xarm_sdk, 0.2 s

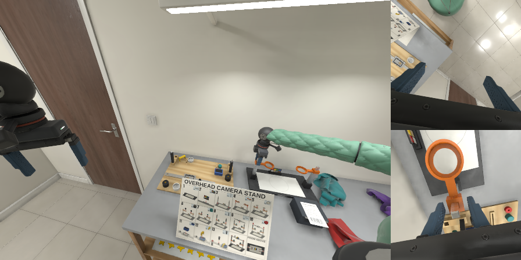R 644 -613 184, 0 0 -100, -87 50 0, 42. L 499 252 538, 0 0 -100, 0 100 0, 110. Base. Camera 148 -29 796, 83 -25 -50, -29 -96 0
right.set_servo_cartesian([644.3, -613.5, 184.5, 179.8, 0.1, -119.9])
right.set_gripper_position(326)
left.set_servo_cartesian([499.2, 251.9, 538.2, 179.9, -0.1, -180.0])
left.set_gripper_position(850)
base.move(0.0, 0.0, 0.0)

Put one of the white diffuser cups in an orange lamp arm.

right.set_servo_cartesian([652.7, -603.3, 201.3, 179.8, 0.1, -119.8])
